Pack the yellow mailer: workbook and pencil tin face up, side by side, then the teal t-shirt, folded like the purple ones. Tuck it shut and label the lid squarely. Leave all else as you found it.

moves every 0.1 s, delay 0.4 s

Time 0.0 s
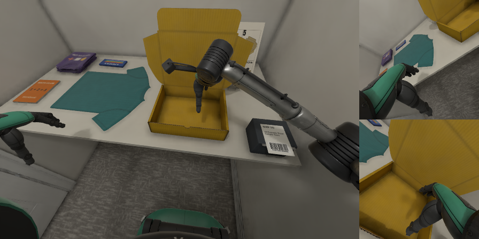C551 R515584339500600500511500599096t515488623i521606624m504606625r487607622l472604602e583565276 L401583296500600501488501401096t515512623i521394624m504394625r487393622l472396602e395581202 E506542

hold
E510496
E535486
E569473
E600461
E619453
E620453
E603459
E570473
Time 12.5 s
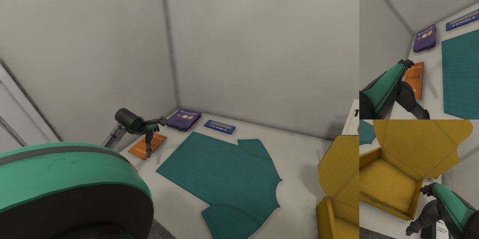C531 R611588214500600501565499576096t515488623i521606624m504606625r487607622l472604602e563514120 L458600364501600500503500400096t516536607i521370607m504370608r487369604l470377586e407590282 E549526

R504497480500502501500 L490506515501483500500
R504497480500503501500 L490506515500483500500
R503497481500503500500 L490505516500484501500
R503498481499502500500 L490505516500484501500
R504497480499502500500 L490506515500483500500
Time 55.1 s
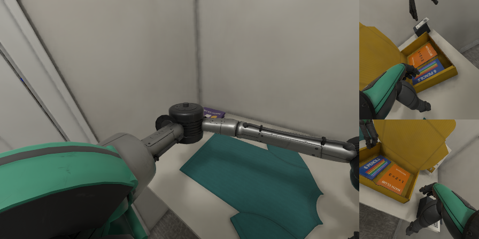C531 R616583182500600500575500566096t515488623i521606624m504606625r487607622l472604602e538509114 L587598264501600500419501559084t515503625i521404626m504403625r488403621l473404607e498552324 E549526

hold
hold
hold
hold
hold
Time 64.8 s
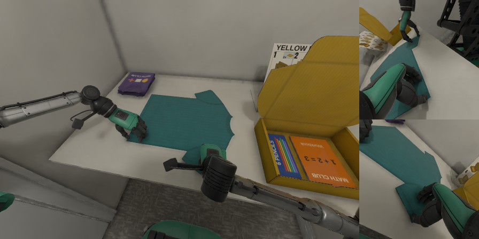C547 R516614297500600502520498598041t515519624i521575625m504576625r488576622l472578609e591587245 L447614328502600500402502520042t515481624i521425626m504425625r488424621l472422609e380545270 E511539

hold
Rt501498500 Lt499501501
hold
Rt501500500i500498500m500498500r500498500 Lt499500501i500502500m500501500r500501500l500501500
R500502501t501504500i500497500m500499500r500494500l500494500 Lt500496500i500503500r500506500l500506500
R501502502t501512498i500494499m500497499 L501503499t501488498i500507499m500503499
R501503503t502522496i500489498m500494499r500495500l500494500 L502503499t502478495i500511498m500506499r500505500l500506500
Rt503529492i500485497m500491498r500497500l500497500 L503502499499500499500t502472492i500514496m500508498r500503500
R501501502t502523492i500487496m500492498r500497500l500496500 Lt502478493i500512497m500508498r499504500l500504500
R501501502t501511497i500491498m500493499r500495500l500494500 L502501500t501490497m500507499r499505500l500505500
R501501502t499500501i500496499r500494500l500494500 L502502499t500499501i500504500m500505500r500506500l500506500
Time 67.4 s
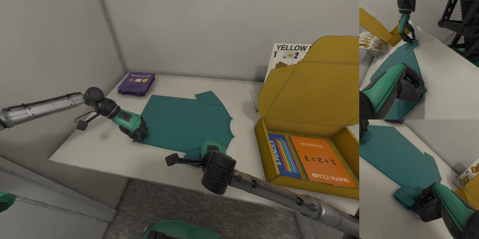C547 R517615300501600503520497598000t516542621i520557624m504556623r488556622l472558610e591586246 L451615327503600500402503520000t515458621i520444624m504444623r487444622l473442609e380545271 E511539

Rt503527485i497482493m501494498r500497500l500498500 L500503500t504472485i499519492m501506498r500502500l500502500
Rt504527485l500498500 L500503500r500502500
R500503500m500493497 Lt504473485m501506498l500502500
Ri496482492r500499500l501498500 Li502520492
Rt504527485 Lm500507497r500501500
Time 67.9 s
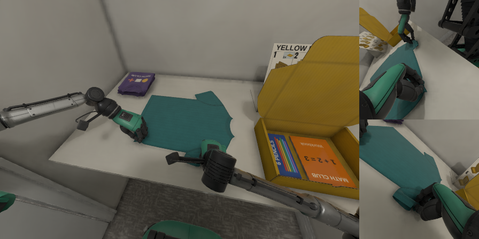C547 R517614301500600503520497598000t516544621i523556624m504555623r488554622l472556610e591586246 L451615327503600499402503520000t516456621i523444624m504446623r487447622l472444609e380545271 E511539

Rm501492497r500499500 Lt507472485
Lm501507497l500501500
Li503521491r500501500
R499503500t504528485i496482492 Lt507471484
R499500500 L499502500
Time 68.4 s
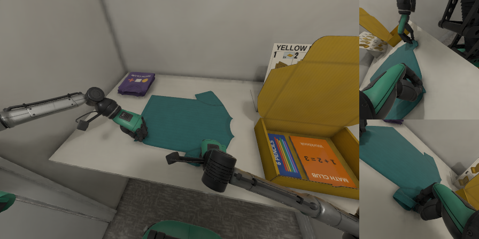C547 R517614301500600503521497598000t516545621i524555625m504554624r488551622l473553610e591586246 L452615327503600499402503520000t512457622i517444625m503446624r487449622l472447609e380545271 E511539

R499496500r500499500l500499500 L499500500
R500491501t504528484i494482492m501491496 L499495501m500508496
R500485503500499500500 L499491502
R500483504r500499500l500499500 L500488502r500501500l500501500
R500483504i491485493m500490495 L500489502
R501483505 L500489503
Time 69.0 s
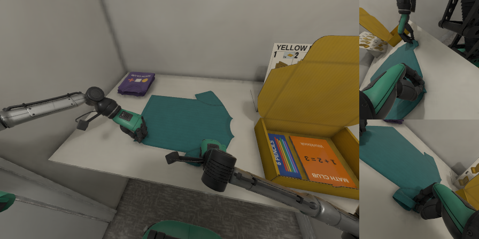C547 R517613301501600502520498598000t516546622i527554625m504555625r488550622l473552610e590586246 L451614327503600499402503520000t515456622i522445625m504446624r487450622l472448609e380545270 E511539

R502484506 L500490504
R502485509t504528484 L501491505500500501500
R502486510 L502491506
R502487511 L501492507
R502488511 L500492507
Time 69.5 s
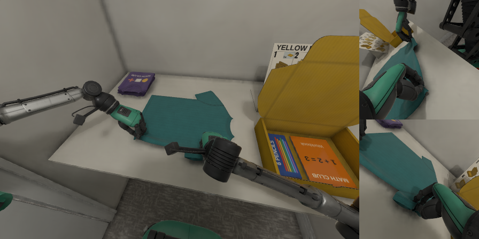C547 R518605303501600502520497598000t516547621i528551624m504555625r488550622l473551610e589584250 L451609328503600499402503520000t515456622i522445625m504446624r487450622l472448609e380544271 E511539

R503488512e499492509 L501493507
R503489513 L502493507
R503490514 L502494508
R503491514 L502494508
R503492515 L502495509
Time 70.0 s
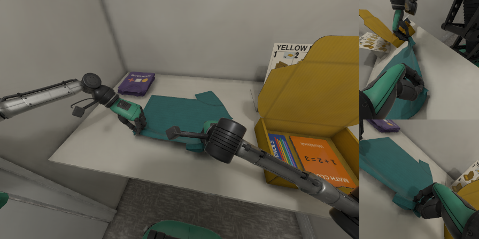C547 R519597309501600502519498598000t516547622i529552625m504555625r488549622l473551610e588581255 L452604332502600499402502520000t515456622i522445625m504446624r487450622l472449609e382544273 E511539

R503494515 L502496509
R503495516 L502497509
R503497516 L502498510
R504498516 L502499510
R504498517 L502499510
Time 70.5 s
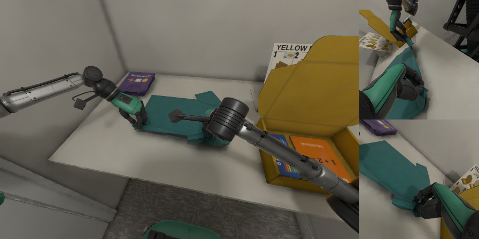C547 R520593316501600502519498598000t516547622i529552625m504555625r488549622l473551610e587579258 L453601336502600499402502520000t515456622i522445625m504446624r487450622l472449609e384545276 E511539

R504498517 L502499509
R503499516 L502499509
R504501516 L502500509
R504502516 L501501510
R503503515 L502502509
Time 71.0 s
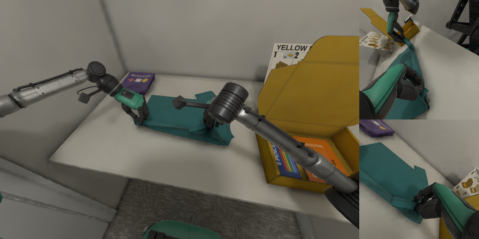C547 R522591326501600502519498598000t516547622i529552625m504555625r488549622l473551610e586577261 L454601342502600499402502520000t515456622i522445625m504446624r487450622l472449609e387546280 E511539

R502503513 L502502508
R502503509e500496503 L501502505
R502503506 L500501504
R501502503 L500501502
hold
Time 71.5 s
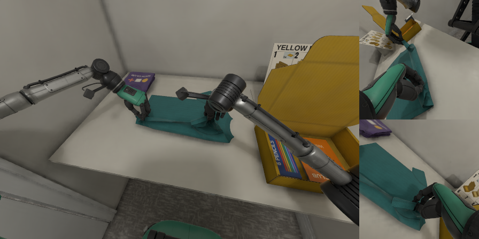C547 R524592334501600502519498598000t516547622i529552625m504555625r488549622l473551610e585576262 L455601347502600499402502520000t515456622i522445625m504446624r487450622l472449609e391547284 E511539

R500500500
hold
hold
hold
hold
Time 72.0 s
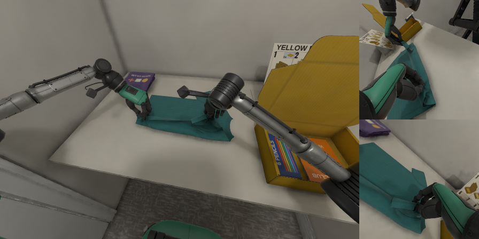C547 R525593336501600502519497598000t516547622i529552625m504555625r488549622l473551610e585575263 L455602348502600499402502520000t515456622i522445625m504446624r487450622l472449609e391548284 E511539

R501501502498500500500 L500501501499500500500
R501503506495500501500 L500503502497500500500
R502506510493500502500 L500505504495500501500e509499509
R503508512492500502500 L500506505494500502500
R503510512491500502500 L500506505493500502500
R502511512490500502500 L500506505493499501500
R502510511490500502500 L500505505494499501500
R502510511491500502500 L500505504494500502500
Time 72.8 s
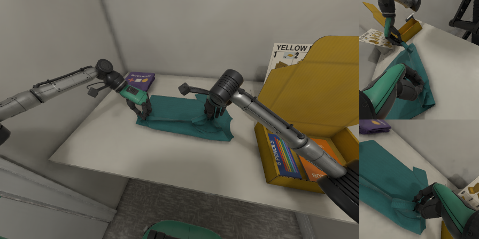C547 R525595339499600495519506598000t516547622i529552625m504555625r488549622l473551610e583574265 L455604349501600494402502520000t515456622i522445625m504446624r487450622l472449609e395548288 E511539

R502511510491500502500 L500505503494500502500
R502512510491500502500 L500505503494500501500
R503512509491501502500 L500505503494500501500
R502512509491501502500 L500504502495500502500
R502512508492500501500 L500503502495500502500
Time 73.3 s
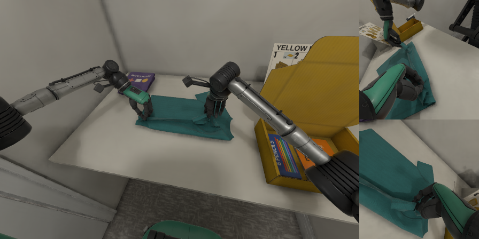C547 R526602345495597474518526595000t516547621i529552625m504555625r488549622l473551610e577572270 L455607351499598481402502519000t515456622i522445625m504446624r487450622l472449609e402550293 E511539

R502510506493500501500 L500503501496500501500
R501508504494500501500 L500502501497501500500
R501505502496500501500 L500501501498500500500
R501502501
hold
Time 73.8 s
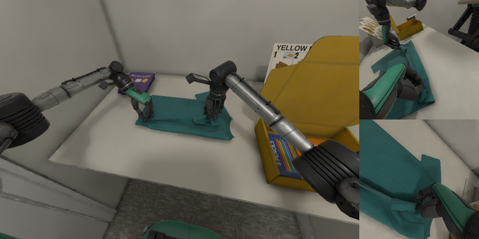C547 R527608349492591459518542589000t516548621i529552625m504555625r488549622l473551610e570568274 L455609352497596471402502519000t514455622i522445625m504446624r487450622l472449609e409551296 E511539

hold
hold
hold
R500500498 L499500498
R499500497 L499500497
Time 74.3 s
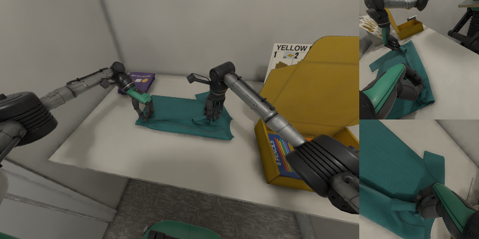C547 R527609350491589456517545588000t516548621i529552625m504555625r488549622l473551610e568568275 L455610352497595469402502519000t514455622i522445625m504446624r487450622l472449609e410552297 E511539

R499501495 L499500496
R499501493 L498500495
R499502492 L498500495
R498502492 L499500495
R498501493 L499500495
R499501494 L498500496
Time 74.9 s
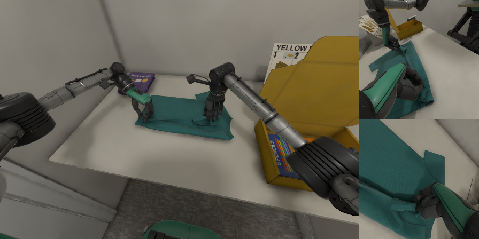C547 R527610348491589456517545588000t516548621i529552625m504555625r488549622l473551610e569569274 L454610351496595469402502519000t514455622i522445625m504446624r487450622l472449609e408552296 E511539

R499501495 L499500497
R500501496 L499500498
R500500498
hold
hold
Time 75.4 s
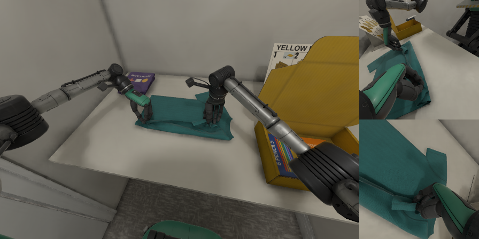C547 R526611344491589456517545588000t516548621i529552625m504555625r488549622l473551610e571571272 L454610349496595469402502519000t514455622i522445625m504446624r487450622l472449609e406552295 E511539

hold
hold
hold
R499499499
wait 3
R500500501 L500500500
R501500503 L500500502
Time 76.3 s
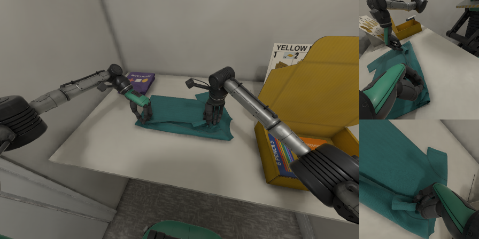C547 R526611344491589456517545588000t516548621i529552625m504555625r488549622l473551610e571571272 L453610348497595469402502519000t514455622i522445625m504446624r487450622l472449609e405552294 E511539

R502499506 L501500504
R502498507 L501499505
R501498507 L501499505
R501498507 L501500505
R501498507t504526485 L500500505i497520491
R501498505t502518490i492489495m501492497r500502500l500502500 Lt504480490i498515494m501505498r500498500l500498500
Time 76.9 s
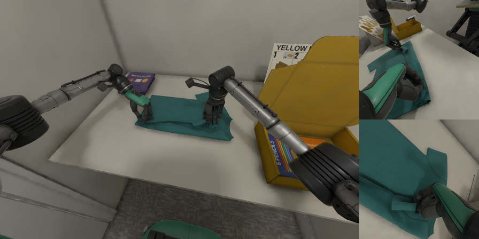C547 R526611345491589456517545587000t516548621i529552625m504555625r488549622l473551610e570570273 L454610349497595469402503519000t514455622i522445625m504446624r487450622l472449609e407552295 E511539

Rt500502499i493497498m500498499r500505500l500505500 Lt502495499i498505498m501500500r500494500l500495500
Rt500490502i493504500m500502500r500508500l501505499 L500500500t500507502i497498500m500497501r500492500l501494500
R500500499t501488503i496504500l500505500 Lt501509503i498497500m500497501l500494500
Rt502487504l499505500 Lt501509503m500497501l500496500
Rt501490502i499504500m500503500r500504500l499506500 Lt501507501i500496500m500497500r500497500l500495500
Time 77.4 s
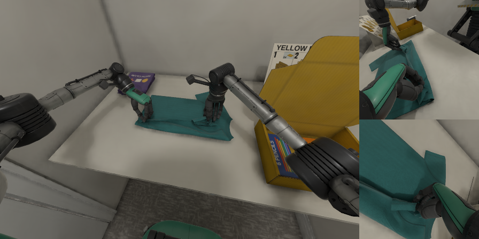C547 R527610349491589456517545588000t515548621i526553625m504556625r488550622l473552610e568568274 L454610352497595469402503519000t515456622i523445625m504446624r487449622l472448609e409552297 E511539

R501499501502500499500t500496500 L499499501t500504500m500497500r500497500l500496500
R501498502504500499500l500503500 L499499502t500501500
R500498502504500499500t500498500i500504501m500504501r500504500l500504500 L499500503t500504500i500496500m500496500r500495500l500496500
R500498503504500499500t500498500 L499500502t500502500i500497500m500497500r500497500l500497500
R501498503505500499500t500495500i501506500m500506500r500506500l500506500 L499500502t500506500i500494500m500494500r500494500l500494500
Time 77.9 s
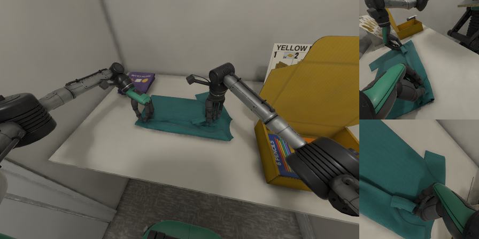C547 R527610349491590457518544588012t515532625i521559625m504559625r488560622l472562609e569569274 L454610352497595469402502519010t515466624i521441625m504441625r487441622l473438609e409552297 E511539

R501498503505500499500t500498500i500502500m500502500r500502500l500502500 L499499502t500502500i500498500m500498500r500498500l500498500
R500499502505500500500t500494500i500506500m500506500r500506500l500506500 L499499502t500506500i500494500m500494500r500494500l500494500
R500498502505500500500t500498500i500502500m500502500r500502500l500502500 L499500503t500502500i500498500m500498500r500498500l500498500
R501498502504500499500t500494500i500506500m500506500r500506500l500506500 L499500503t500506500i500494500m500494500r500494500l500494500
R501498502504500499500 L499499502
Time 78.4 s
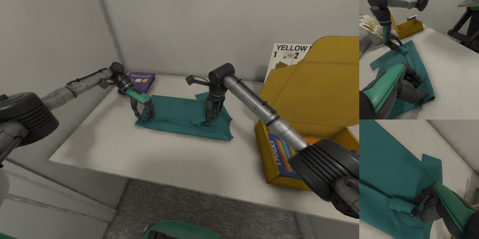C547 R527609351493593464518536591021t515529624i521565625m504565625r488565622l472568609e570570273 L453610353497595469402503519021t515471625i521435625m504435625r487434622l472432609e411552298 E511539

R500499502
hold
L500500500
hold
R500499499501500500500t500501500i500499500m500499500r500499500l500499500 L500499500
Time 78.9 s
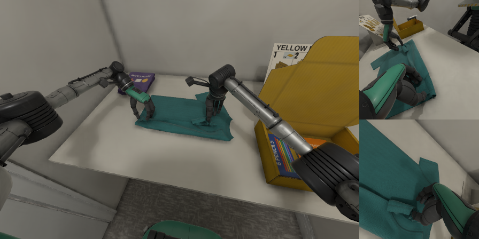C547 R528608352494596471519529594033t515523624i521571626m504571625r488571622l472573609e572571272 L453610354497595469402503519032t515477625i521429625m504429625r487428622l472427609e413552298 E511539

R499495499503500499500 L500495499502500500500
R499490498505500499500t500503500i500496500m500497500r500497500l500497500 L500490498505500499500
R498484497508500498500t500504499i500497499m500499499r500497500l500497500e511499497 L498485496509500498500
R496481494511500498500t501511498i500494499m500497499r500495500l500495500 L498483494511500497500e470490484
R493486492511500498500t500504500i500497500m500496500 L498487492511500498500
R492494491509500498500t500506499i500497500m500498500r500495500l500495500 L498494491509500498500
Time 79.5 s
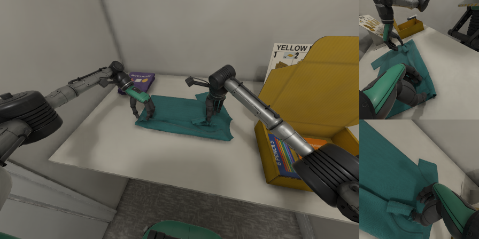C547 R527607352495596474519526595032t515523624i521571626m504571625r488571622l472573609e573571271 L453609354497596471402502519034t515477624i521429625m504429625r487428622l472426609e410551297 E511539

R490499488507500498500t499497501i500500501r500498500l501498500 L498499490507500498500
R489499485506500499500t500502501i500496500m500496500r500495500l501495500 L498499489506500498500
R487500482505499499500t500501501i500496500 L497500488505500499500
R487500481504499499500t500503501i500494500r500496500l500496500 L497500487504500499500
R488500482503500499500t500503500m500496500 L498499488503500499500
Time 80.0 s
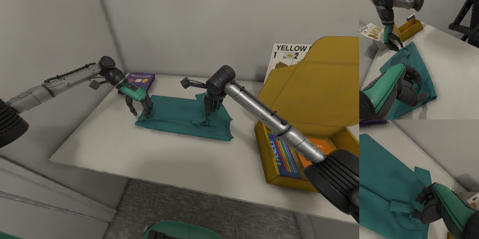C547 R525601349499600492520508598019t515531623i521565625m504566625r488565622l472567609e578573268 L452603352500599489402502519034t515477625i521429625m504429625r487428622l472426609e396548289 E511539

R490500485503500500500t500508498i500496499m500498500r500498500l500498500 L498499489503500499500
R492500488502500500500t501517495i500492497m500495499l500499500 L499500492
R495500492t499500500i500499500m500500501 L499500495501500499500
R497499496t500502500i500498500m500499500
R499500499500500500500t500492502i500503501
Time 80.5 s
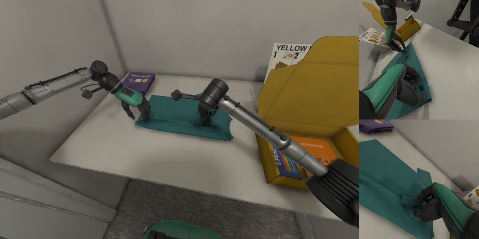C547 R518601340500600501519499598010t515535624i521558625m504561625r488560622l473562609e579577265 L451603345502600498402502520034t515477624i521429625m504429625r487428622l472426609e389547282 E511539

Rt500496501m500499500
hold
Rm500501500
R501502499502500499500m500499500 L501501501501500500500
R502505498503500499500i500501500m500499500r500499500l500499500 L503503503502500500500
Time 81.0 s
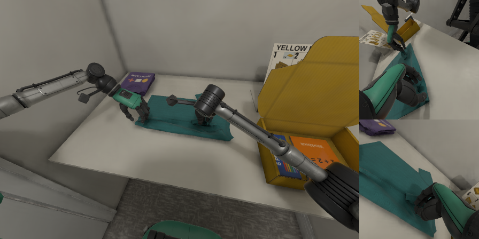C547 R516601337500600502520498598005t515538624i521556625m504559625r488559622l473561609e579578264 L450603344503600499402503520034t515477625i521429625m504429625r487428622l472426609e387546280 E511539

R504509496505500499500t501504499i500499500 L504506505503500500500
R506511496506500499500t500501500m500498500r500498500l500498500 L505508506504500499500
R506513497507500499500t500503500m500499500r500499500 L505509507504500499500
R504513497507500499500t501507498i500496499m500498499e509503491 L504510507504500499500
R503513499505500499500t500501500i500499500m500499500 L502511507503500500500
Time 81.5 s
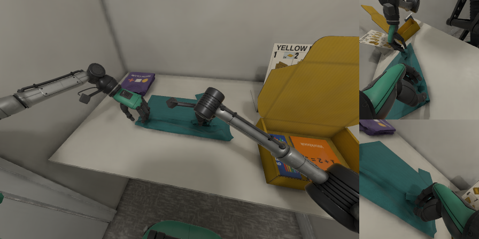C547 R517603337501600505520495598007t515536624i521558625m504558625r488558622l473561609e580579262 L451604345503600501402503520034t515477625i521429625m504429625r487428622l472426609e388547281 E511539

R503512500503500499500t500498500 L501511506502500500500
R503511503 L502510506
R503508506t500497501 L502507507
R503504508 L501504507
R503501510 L501501507
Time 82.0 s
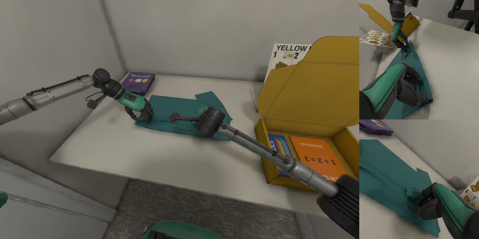C547 R520610337504599516519483597001t515540623i521556625m504556625r488557622l473559609e584581258 L453611349504600507402502520034t515477625i521429625m504429625r487428622l472426609e390549282 E511539

R503500512 L502499506
R504500513 L501499506
R504500513 L501500506
R504500514 L501500506
R504500514t500501500 L501499506
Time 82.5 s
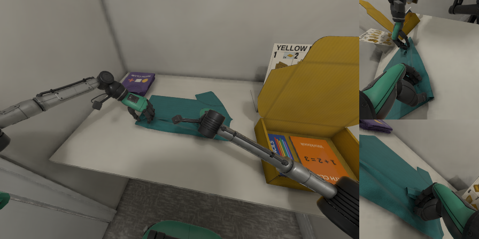C547 R521613341504599516520483597004t515537624i521556625m504556625r488557622l473559609e583581258 L454613353504600507402503520034t515477624i521429625m504429625r487428622l472426609e393551285 E511539

R504499514 L501499506
R504500514 L502500505
R504500514 L501500506
R504500513t499500500 L501500506
R504499514 L502500506e504497504
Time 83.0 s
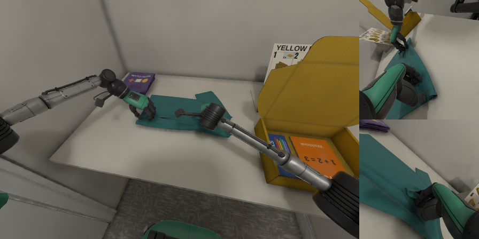C547 R523613349504599516520483597004t515537625i521556625m504556625r488557622l473559609e582580261 L455612356504600507402503520034t515477624i521429625m504429625r487428622l472426609e395552287 E511539

R504500514 L502500506
R504500513e498494506 L501499507
R504499513 L501500507
R504500514 L501499507
R504501514 L501499506
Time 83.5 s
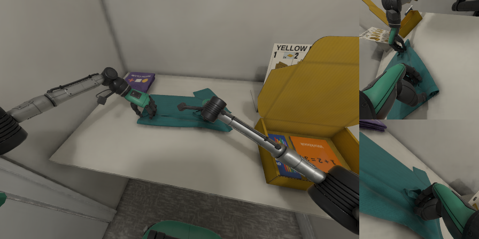C547 R525612356504599516520483597004t515537625i521556625m504556625r488557622l473559609e579578264 L455612359504600507402502520034t515477624i521429625m504429625r487428622l472426609e398551289 E511539

R504499513 L501499506
R504499512t501500499 L502499506
R503500511t501498499i500502500m500502500r500502500l500502500 L501499505
R502498511498500500500 L501498505499500500500
R502495510495500501500t500497500i500504500m500504500r500503500l500503500 L501496504498500500500
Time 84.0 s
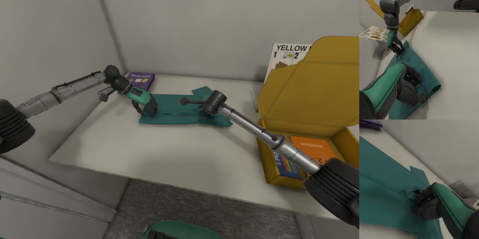C547 R527613363504599516520483597004t514537625i521556625m504556625r488557622l473559609e577575267 L456612363504600507402503520034t515477624i521429625m504429625r487428622l472426609e401552292 E511539

R502492509494500501500t500496500r500503500l500503500 L501492504497500501500
R502489508494500501500i500504500m500504500r500504500l500504500 L501490504497500501500
R502486508495500501500m500503500 L501488503497500501500
R502486506495500501500t500497500i500503500m500503500r500503500l500503500 L501488502
R501487504495500501500t500498501m500502500 L501489502498500501500
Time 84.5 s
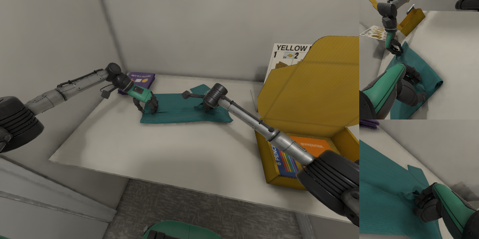C547 R529611369503599510520489598010t515534624i521559625m504559625r488560622l472562609e574572270 L456611365504600505402503520034t515477624i521429625m504429625r487428622l472426609e405551294 E511539

R500488504496500501500t500498501i500502501m500502500r500502500l500502500 L500490502
R501492503 L500492501498500500500
R500494501499500501500i500501500 L500495500
R500496500
R500498500499500500500
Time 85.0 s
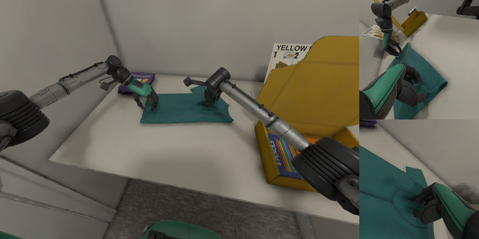C547 R529604372501600501519499598018t515530624i521563625m504563625r488564622l472566609e570567275 L457605367502600501402502520034t515477624i521429625m504429625r487428622l472426609e408549297 E511539

L500499500
hold
Rt500499500i500501500m500501500r500501500l500501500 Lt500501500
R503500499 L501500500500496500500
R505500498500501500500t500497500i500502500m500502500r500502500l500502500 L502500500500492500500t500502500i500498500m500498500r500499500l500498500
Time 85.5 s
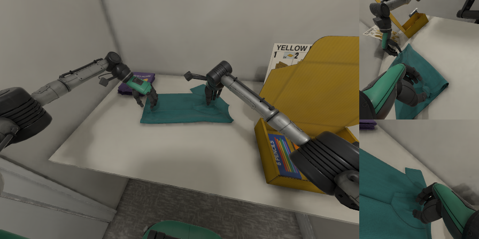C547 R529603372500600499519501598020t515530625i521564625m504564625r488565622l472567609e569565276 L457604367503600499402503520034t515477624i521429625m504429625r487428622l472426609e408549297 E511539

R507500497i500502500m500502500r500502500l500502500 L502499499500487500500
R509500496500502500500i500502500m500502500l500502500 L502499499500483501500t500502500i500498500m500498500r500498500l500498500
R510500496t500497500i500503500m500503500r500503500l500503500 L502500500500482501500
R510499496500502500500t500498500r500502500 L503500500500482500500t500502500i500498500m500498500r500497500l500498500e485495490
R509499497t500496500i500504500m500504500r500504500l500504500 L504500500500481500500
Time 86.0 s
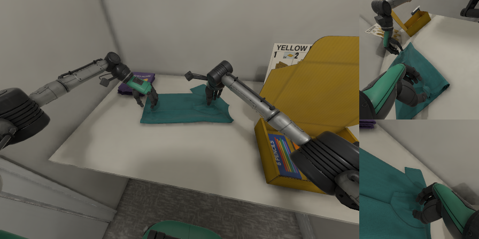C547 R531603371500600499520501598024t515527625i521566625m504566625r488567622l472569609e571566275 L457603367503600499400503509037t515479624i521427625m504427625r487427622l472425609e405549295 E511539

R509500497500502500500t500498500i500502500m500502500r500502500l500502500 L504500500500481500500t500503500i500498500m500498500r500498500l500498500
R508501496t500496500i500504500m500504500r500504500l500504500e509500498 L503501499500481500500
R507501497500502500500t500498500i500502500m500502500r500502500l500502500 L503500500500481500500t500503500i500498500m500498500r500498500l500498500
R508501497t500495500i500504500m500504500r500504500l500504500 L503500500500482501500
R507500497500501500500t501498500i500502500m500502500r500501500l500502500 L504500500500482501500t500502500i500498500m500498500r500498500l500497500
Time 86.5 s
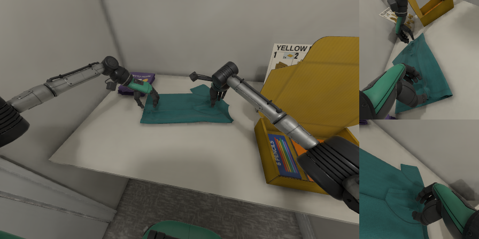C547 R536603370500600499523501597031t515524625i521570625m504570625r488571622l472573609e574567273 L459604367502600500403502478041t515481624i521425625m504425625r487424622l472423609e398547290 E511539

R507500497500502500500t501495500i500504500m500504500r500504500l500505500 L504501500500481500500m500498500
R507501497t500498500i500502500m500502500r500502500l500502500 L504501500500481500500t501502500i500498500m500498500r500498500l500498500
R507501497500502500500t500495500i500505500m500505500r500505500l500505500 L503500500500481501500e497493498
R506501498t500498500i500502500m500502500r500502500l500501500 L503501500500481501500t500502500i500497500m500498500r500497500l500498500
R505501498500501500500t500495500i500505500m500505500r500505500l500504500 L504501500500482500500i500498500
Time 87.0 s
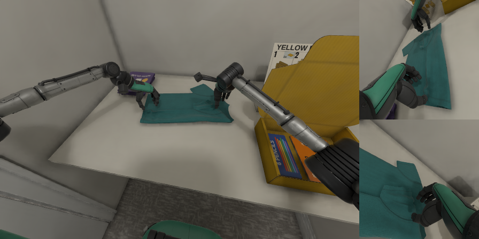C547 R540603368500600499526501597040t515520625i521574625m504574625r488575622l472577609e578567272 L461604367501600500416501446047t514484624i521423625m504422625r487422622l472420609e393545286 E511539

R505502497500502500500t500498500i500501500m500501500r500502500l500501500 L505502500500482500500t500502500i500498500m500498500l501498500
R505502498t500495500i500505500m500504500r500505500l501504500 L505501501500481501500t500502500r500499500
R505502498500502500500t500498500i500502500m500502500r500502500l500502500 L504501501500481501500t500503500i500498500m500498500r500498500l500498500
R505502498t500495500i500505500m500505500r500505500l500505500 L504501500500481500500t500502500m500498500
R504502498500501500500t500498500i500502500m500502500r500502500l500502500 L504502500500481500500t500502500i500498500m500498500l500498500
